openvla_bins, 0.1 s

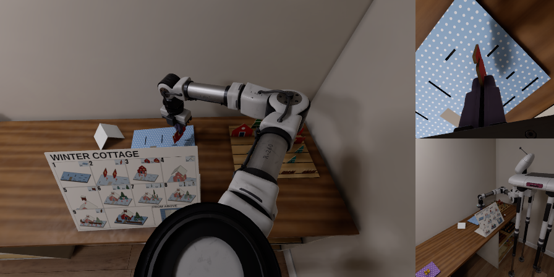R -121 -35 752, 0 61 79, 89 36 -28, 2. Base. Head 0 53. Camera 670, 0 -61 -80

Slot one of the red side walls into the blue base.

112 127 128 129 120 117 0 128 128 128 128 128
